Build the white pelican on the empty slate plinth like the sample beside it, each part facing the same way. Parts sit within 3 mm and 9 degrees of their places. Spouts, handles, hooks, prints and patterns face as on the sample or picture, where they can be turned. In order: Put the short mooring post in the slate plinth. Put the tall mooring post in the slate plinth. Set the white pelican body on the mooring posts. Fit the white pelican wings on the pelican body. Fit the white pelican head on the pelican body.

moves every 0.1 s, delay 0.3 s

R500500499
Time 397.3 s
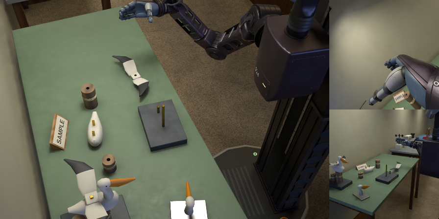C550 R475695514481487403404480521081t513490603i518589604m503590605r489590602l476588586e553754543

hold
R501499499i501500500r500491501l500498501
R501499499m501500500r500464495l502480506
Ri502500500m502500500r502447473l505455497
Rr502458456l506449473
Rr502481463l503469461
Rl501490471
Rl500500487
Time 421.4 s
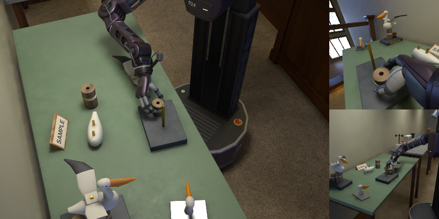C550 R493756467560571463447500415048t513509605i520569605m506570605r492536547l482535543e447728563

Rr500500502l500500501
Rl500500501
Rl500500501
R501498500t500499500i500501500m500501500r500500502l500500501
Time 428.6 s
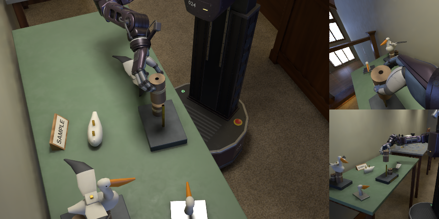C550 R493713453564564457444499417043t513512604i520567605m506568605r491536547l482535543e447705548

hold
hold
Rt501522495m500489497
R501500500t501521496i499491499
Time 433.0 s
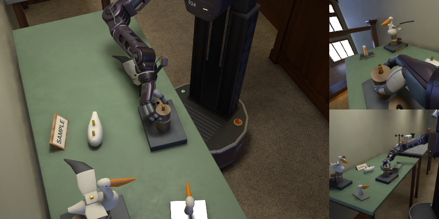C550 R498747451562568461447499415043t513512604i520567606m506568606r491536547l482535543e453722549

Rt500492500i500507500m499507500r500499503l500499502
Rm499503500r500498506l501498505
Rl500499503
Rr500500503
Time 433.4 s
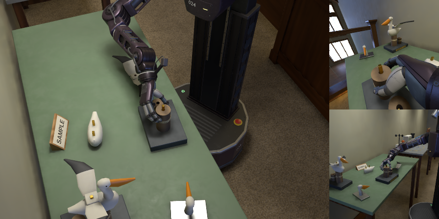C550 R498747451562568461447499415055t513506605i520574606m506574606r492536548l482535543e453722549

Rr500500502l500500501
Rr500500502l500500501
Rl500500501
R501498501t500499500i500501500m500501500l500500501
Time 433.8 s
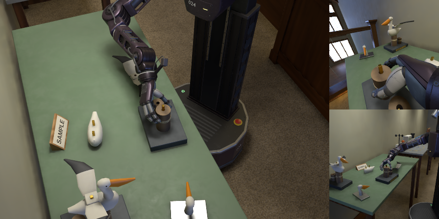C550 R498747451562568461447499415064t513501605i520577606m505577606r492534554l482533548e453722549

R498492503m500501499l501500501
R493483506t500497500i500503500m500503499
R488474509t500498500l500500501
R485469510500501500500t500497500i499503500m500503500l500500501e484479509
R481474509501503500500
R477481507501506500500t500499500
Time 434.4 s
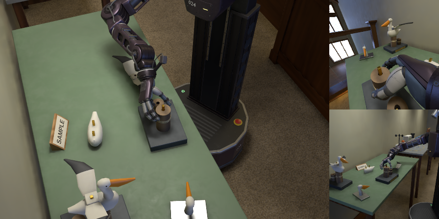C550 R497744452562568460447499415066t513500605i520578606m505579605r492534555l482533549e451721550

R471494504501512501500
R466505501501517502500
R464511499501519501500
R463512499502520501500
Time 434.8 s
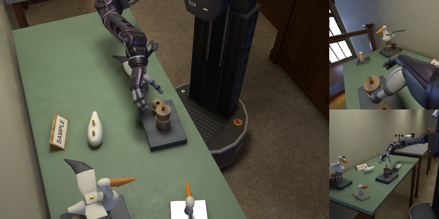C550 R488734456560568458443499418072t512497604i520581606m505581605r492534555l482533550e446714554

R463511499502520501500
R464511499502520502500e501504500
R465511499502520502500e502503498
R464511499502520501500i500501500e503503497
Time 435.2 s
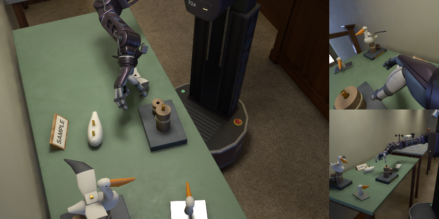C550 R473737455547570446424500435072t512497604i519581606m505582605r492534555l482533550e445717557

R464511499502519501500e504502495
R465511499502519501500t500499500m500501500
R470509499501517501500
R475508498501515501500
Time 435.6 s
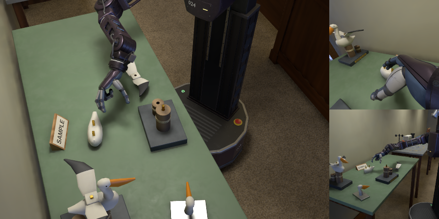C550 R456742454529572437409500459072t512497604i519582606m505582605r492534555l482533550e446719556

R482506499501511501500
R488503500501507501500
R494501500500504500500
hold
